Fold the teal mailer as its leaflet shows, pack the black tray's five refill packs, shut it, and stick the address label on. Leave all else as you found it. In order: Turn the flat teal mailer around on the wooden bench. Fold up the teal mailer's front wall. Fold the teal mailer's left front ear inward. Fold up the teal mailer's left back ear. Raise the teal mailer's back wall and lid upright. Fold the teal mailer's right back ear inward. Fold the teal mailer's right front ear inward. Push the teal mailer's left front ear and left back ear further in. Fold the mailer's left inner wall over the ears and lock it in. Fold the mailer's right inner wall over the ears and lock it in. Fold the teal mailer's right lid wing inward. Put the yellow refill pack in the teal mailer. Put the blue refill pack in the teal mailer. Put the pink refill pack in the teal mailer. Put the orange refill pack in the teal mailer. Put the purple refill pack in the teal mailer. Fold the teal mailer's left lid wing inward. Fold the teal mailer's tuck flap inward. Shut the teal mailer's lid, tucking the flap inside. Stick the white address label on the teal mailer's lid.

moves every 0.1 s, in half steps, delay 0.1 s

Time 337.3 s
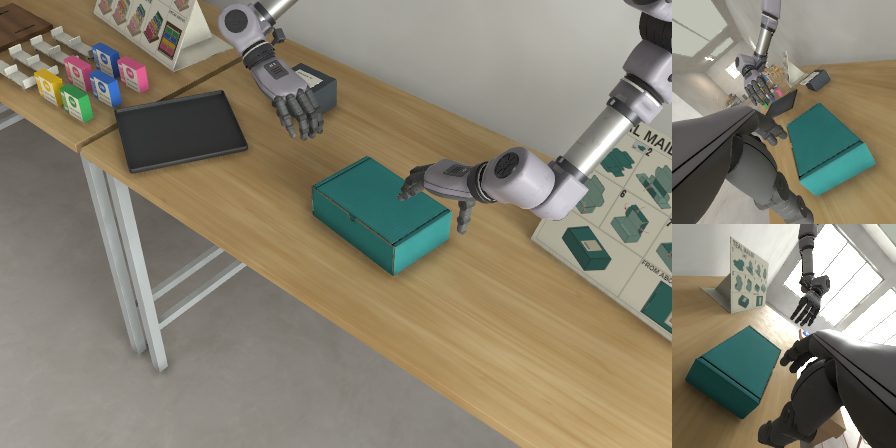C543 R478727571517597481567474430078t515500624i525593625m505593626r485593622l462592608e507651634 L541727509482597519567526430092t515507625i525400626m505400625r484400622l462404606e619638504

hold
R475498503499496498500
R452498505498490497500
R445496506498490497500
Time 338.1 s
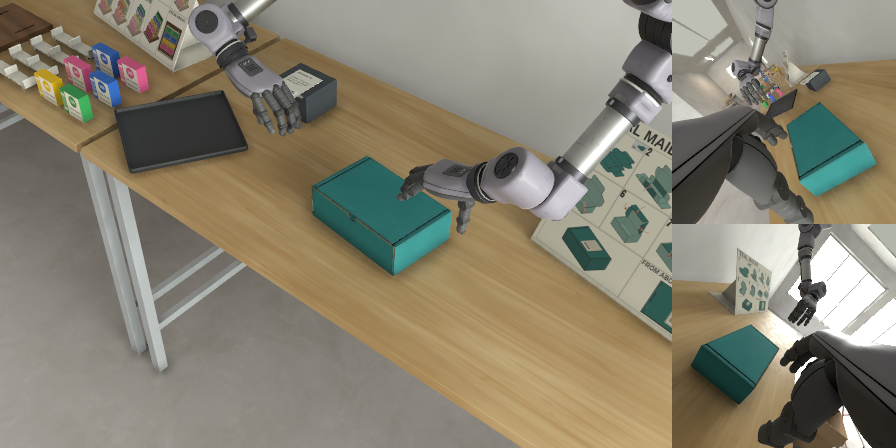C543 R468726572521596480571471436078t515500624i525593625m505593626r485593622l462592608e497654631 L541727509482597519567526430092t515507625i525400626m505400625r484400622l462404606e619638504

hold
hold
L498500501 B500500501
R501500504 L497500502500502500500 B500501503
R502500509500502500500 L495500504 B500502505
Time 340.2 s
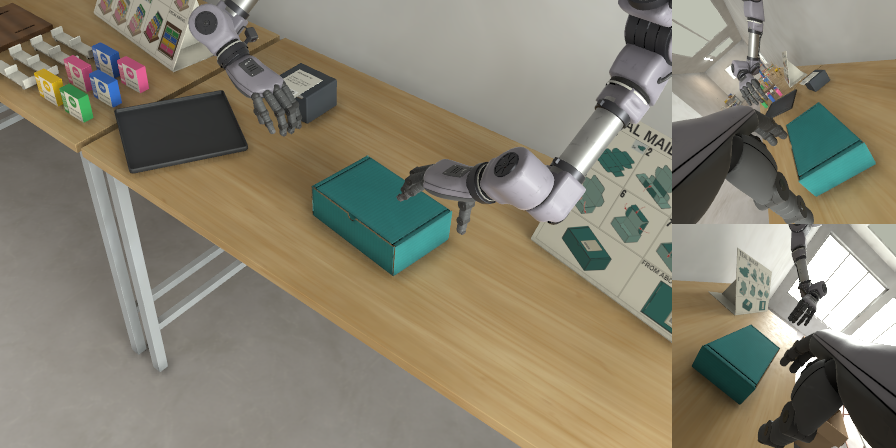C543 R468726572521596480571471436078t515500624i525593625m505593626r485593622l462592608e486640632 L541728509482597519567526430092t515507625i525400626m505400625r484400622l462404606e619647518

R503502538500510500500 L479500513500510500500 B500507524
R503502535500508500500 L481500511500510500500 B500507524
R505500534500508500500 L483500510500508500500 B501507523
R503500535500508500500 L481498511500508500500 B501507522
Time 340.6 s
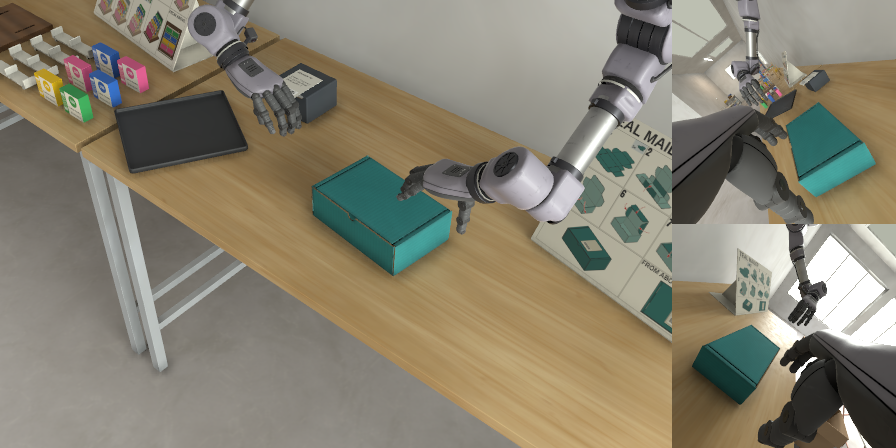C543 R468727572521596480571471436078t515500624i525593625m505593626r485593622l462592608e482635630 L541728509482597518567526430092t515507625i525400626m505400625r484400622l462404606e617649522

R504500532500508500500 L483498510502508499500 B500507521
R502500530500508500500 L483500510502508499500 B500506520
R502500530500508500500 L485500511500508500500 B500506520
R501500529500508500500 L484500509500508500500 B500506518
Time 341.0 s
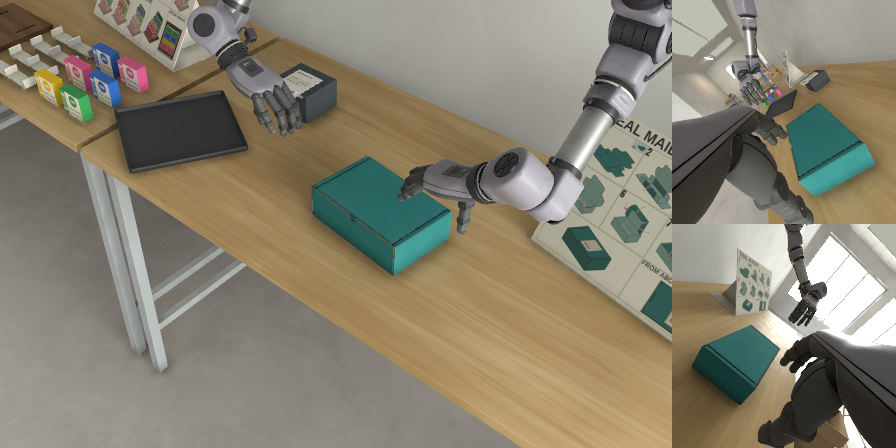C543 R468726572521596480571471436078t515500624i525593625m505593626r485593622l462592608e479631628 L541727509482597519567526430092t515507625i525400626m505400625r484400622l462404606e615651526

R502500526500508500500 L489500508500508500500 B500505517
R503500520500506500500 L488500507500506500500 B500504515
R501500522500504500500 L488500507500504500500 B500504514
R501500519500504500500 L491500504500504500500 B500504511
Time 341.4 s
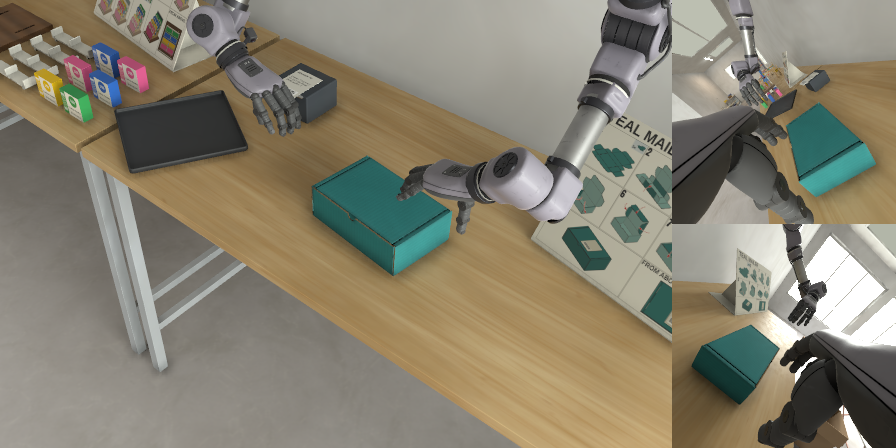C543 R468726572521596480571471436078t515500624i525593625m505593626r485593622l462592608e477628625 L541727509482597519567526430092t515507625i525400626m505400625r484400622l462404606e613652528

R502500513500504500500 L494500505500504500500 B500503510
R501500512500504500500 L494500505500504500500 B500503508
R500500510 L494500505 B500502506
R501500504 B500501504
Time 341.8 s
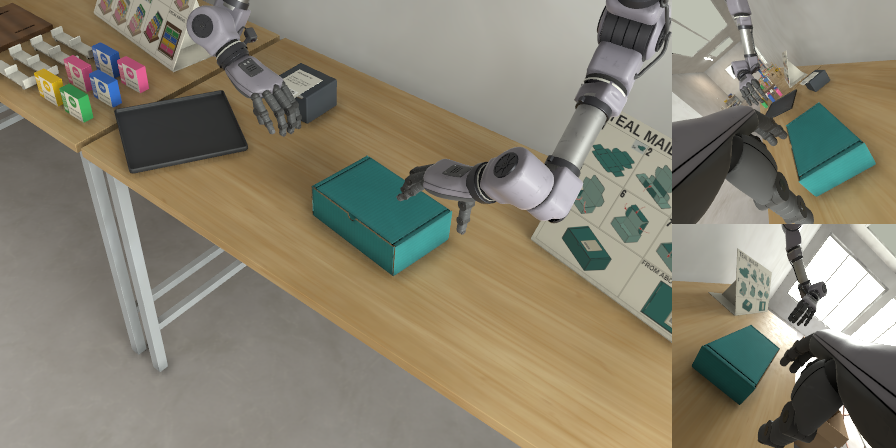C543 R468727572522596480571471436078t515500624i525593625m505593626r485593622l462592608e476627624 L541727509482597519567526430092t515507625i525400626m505400625r484400622l462404606e612652530

R500500503
hold
hold
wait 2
R500498500e496498505 L500498500e501504502
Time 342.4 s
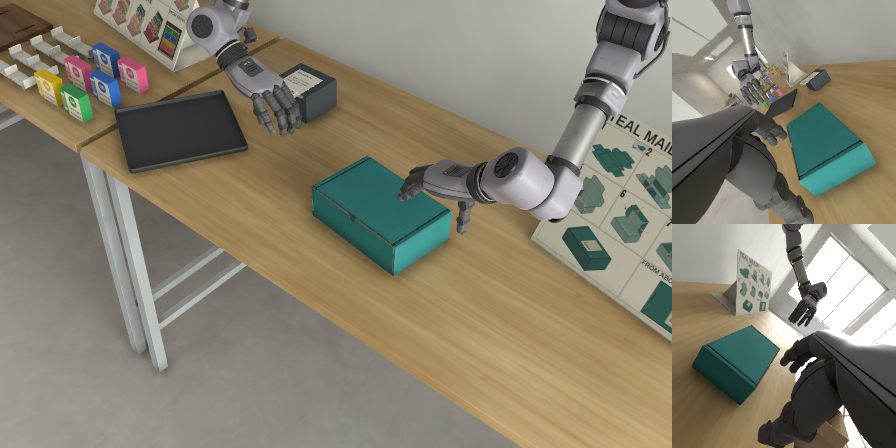C543 R468726572522596480571471436078t515500624i525593625m505593626r485593622l462592608e476627624 L541727509482597519567526431092t515507625i525400626m505400625r484400622l462404606e612652530

Re493498510 Le504512505
Re488498514 Le504518509
Re483496517 Le505524511
Re480494517 Le505528511
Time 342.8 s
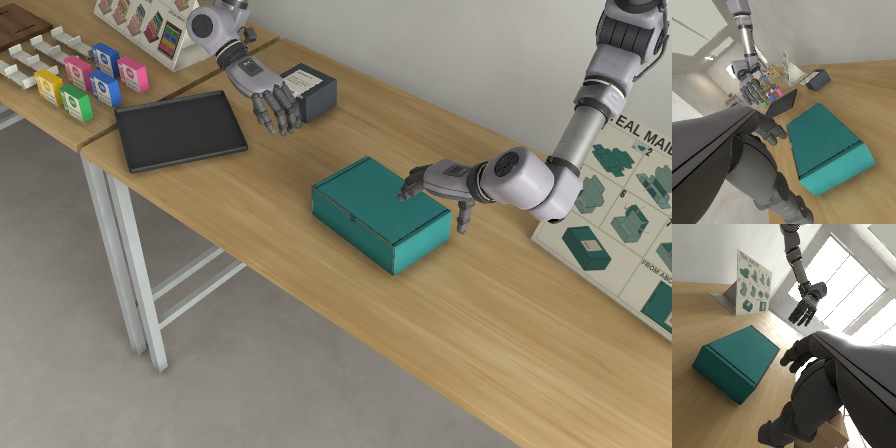C543 R468726572522596481571471436078t515500624i525593625m505593626r485593622l462592608e473626626 L541727509482597519567526431092t515507625i525400626m505400625r484400622l462404606e613656532

Re479494515 Le504528509
R500500500e479494513 L500500500e504524509
Re483496507 Le502520506
R500502500 L500502500
